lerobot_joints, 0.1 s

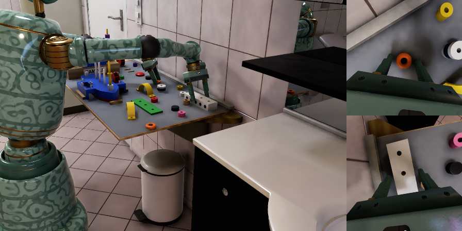R joints 110 26 -114 47 -124 102 82, 686 -370 809, -2 -37 -93, -100 4 0, 72. L joints 89 2 -67 48 -139 86 -34, 706 -7 789, 24 -28 -93, -77 -64 -1, 59. Torso joints 181. Base. Camera -289 -1381 1331, 58 71 -40, 78 -62 2
{"right_j1.pos": 109.6, "right_j2.pos": 25.9, "right_j3.pos": -113.7, "right_j4.pos": 46.8, "right_j5.pos": -124.4, "right_j6.pos": 102.0, "right_j7.pos": 82.4, "right_grip.pos": 66, "left_j1.pos": 89.2, "left_j2.pos": 1.7, "left_j3.pos": -67.4, "left_j4.pos": 47.7, "left_j5.pos": -139.4, "left_j6.pos": 85.9, "left_j7.pos": -34.0, "left_grip.pos": 54, "t1.pos": 181.3, "forward.pos": 0.0, "left.pos": 0.0, "turn_left.pos": 0.0}

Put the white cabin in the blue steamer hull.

{"right_j1.pos": 109.6, "right_j2.pos": 25.9, "right_j3.pos": -113.7, "right_j4.pos": 46.7, "right_j5.pos": -124.3, "right_j6.pos": 102.0, "right_j7.pos": 82.3, "right_grip.pos": 44, "left_j1.pos": 89.2, "left_j2.pos": 1.7, "left_j3.pos": -67.4, "left_j4.pos": 47.7, "left_j5.pos": -139.4, "left_j6.pos": 85.9, "left_j7.pos": -34.0, "left_grip.pos": 54, "t1.pos": 181.3, "forward.pos": 0.1, "left.pos": 0.2, "turn_left.pos": 0.0}
